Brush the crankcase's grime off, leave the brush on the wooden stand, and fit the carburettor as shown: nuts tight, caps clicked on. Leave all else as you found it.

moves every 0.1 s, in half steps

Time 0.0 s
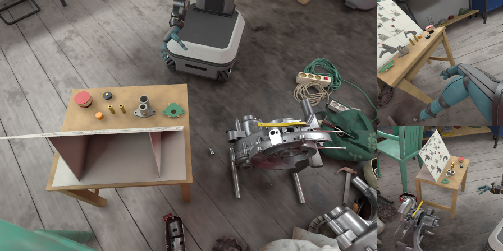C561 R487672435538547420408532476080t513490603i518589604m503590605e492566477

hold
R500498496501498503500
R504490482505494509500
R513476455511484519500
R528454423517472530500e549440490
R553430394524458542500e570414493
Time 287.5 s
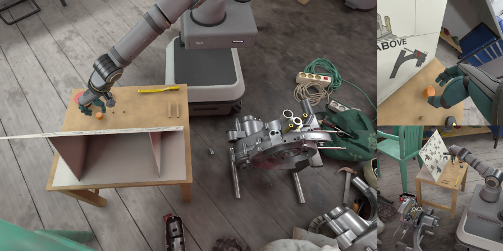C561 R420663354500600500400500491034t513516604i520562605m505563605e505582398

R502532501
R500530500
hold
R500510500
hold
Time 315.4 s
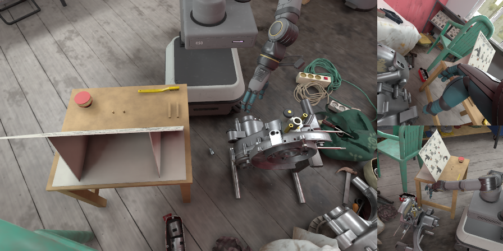C561 R552649352505597478428488431068t513499605i520579606m506579606e578569450

R351504515485524499500
R352502514488524501500
R354502514492524503500
R354502514494524504500
R354504514496524505500
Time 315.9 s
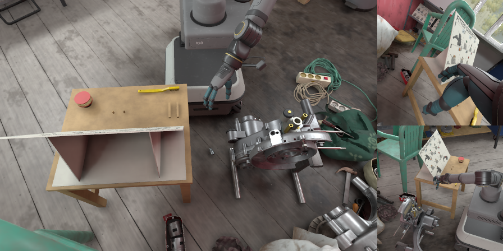C561 R524649355500596471418484445068t513499605i520580606m506579606e574565443

R354504514496524505500
R355504515497526505500
R355502515499526506500
R355502517499526506500
R355502517499524506500
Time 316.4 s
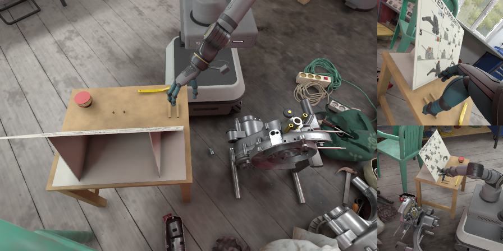C561 R498650357493595470411480458068t513499605i520580606m506579606e566563429

R355502517499524506500
R355502517500524504500
R355502517500524504500
R354502519500524504500
R354502519501524503500
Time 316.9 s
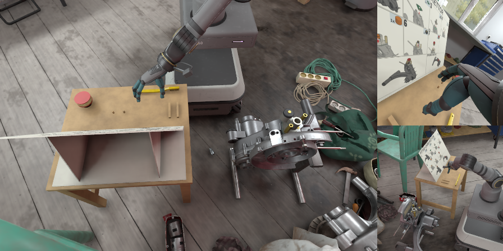C561 R467650361485595472406477474068t513499605i520580606m506579606e551562415

R354502519501524503500
R355502520502524501500
R355502520500524500500
R355502522501524498500
R355502522499524497500
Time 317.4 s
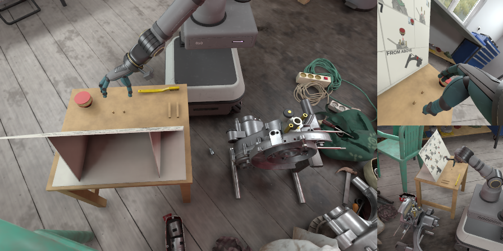C561 R441651364481595476403477488068t513499605i520580606m506579606e531564405

R354502523498522495500
R354502523497522492500
R356504522498522490500
R364508521496520489500
R394524518498516490500
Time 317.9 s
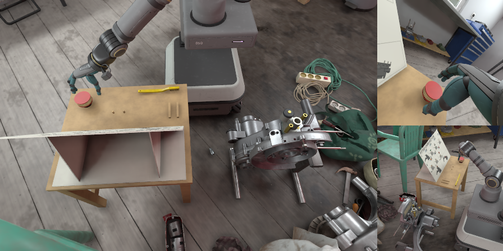C561 R411652368483596478401484504068t513499605i520580606m506579606e508568403

R430538513
R466536506
R486522502498502499500
hold
hold
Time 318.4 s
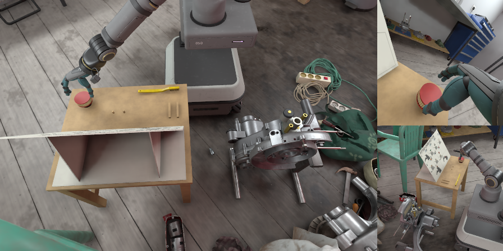C561 R404657370484596478401486507068t513499605i520580606m506579606e499573404

hold
R500514500
R500530500
R500540500
R500542500
R500530500
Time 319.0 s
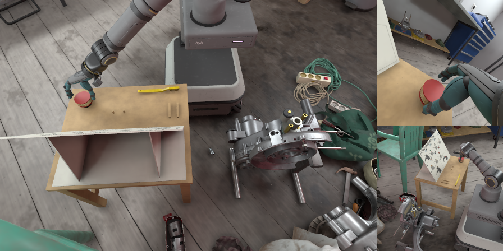C561 R404662370484596478401486507068t513499605i520580606m506579606e498577402

hold
hold
hold
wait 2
Rt500505500i500496500m500496500
hold
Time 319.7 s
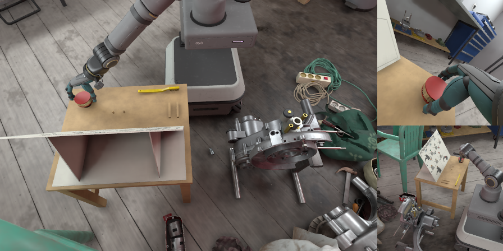C561 R404665370484596477401486507064t513501605i520578606m506577606e498578402

Rm500496500
Rt500504500i500497500m500495500
Rt500505500i500496500
Rm500495500
Rt500499500i500496500m500500499
Rt500508500i500497500m500496499
Rt502527496i499489499m500487497
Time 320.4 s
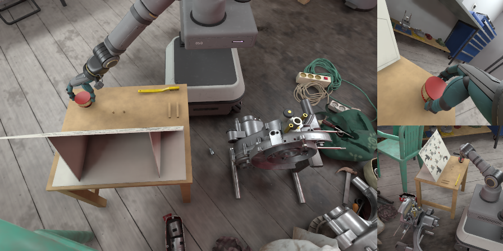C561 R404665370484596477401486507054t513506605i520572606m506572605e498578402

Rt503544488i498481498m499479495
Rt504547484i498477496m499477493
Rt504547483i498475495m499475492
Rm500474492
hold
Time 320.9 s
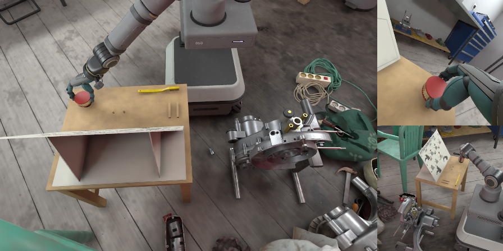C561 R404665370484596477401486507050t513508605i520571605m505571605e498578402

hold
hold
hold
R500482500
R500464500
R500450500
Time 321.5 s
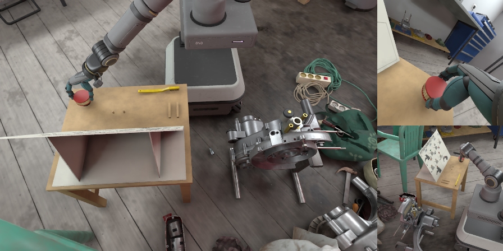C561 R404662370484596477401486508050t512508605i520571605m506571605e498577402

R501448498
R501462498
R500478500
hold
hold
